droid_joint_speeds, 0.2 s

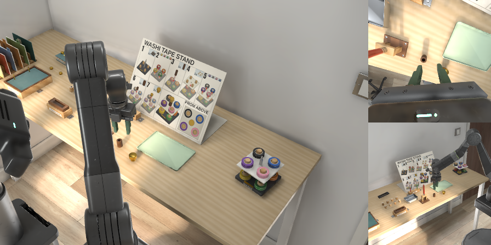R joints -49 40 86 -1 54 25, 441 340 93, 2 0 -100, 42 -91 1, 38. Torso joints 426. Base. Camera -324 -536 1126, 60 46 -66, 61 -79 1

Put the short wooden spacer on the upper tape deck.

[-0.12, 0.25, -0.10, 0.01, -0.09, 0.12, 0.65, 0.000, 0.000, 0.000, 0.00]
